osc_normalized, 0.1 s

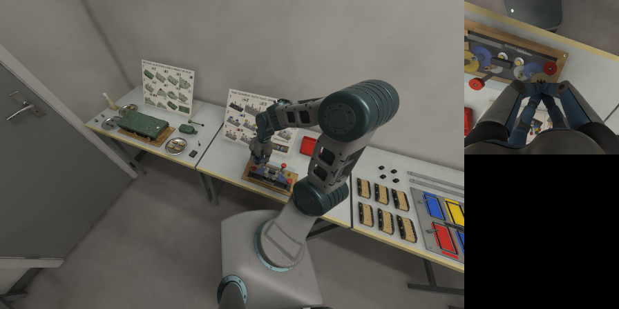R 430 0 107, 1 0 -100, 81 58 1, 1, tips 0 -10 158, 10 0 159, 0 10 159, -10 0 159. Base. Camera 10 158 754, 58 -4 -82, -7 -100 0

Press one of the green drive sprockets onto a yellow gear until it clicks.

[0.000, 0.000, 0.007, 0.000, 0.000, 0.000, 1.00, 0.000, -0.045, 0.013, 0.054, 0.000, 0.018, 0.000, 0.053, 0.023, -0.054, 0.000, 0.018, 0.000, 0.000, 0.000]
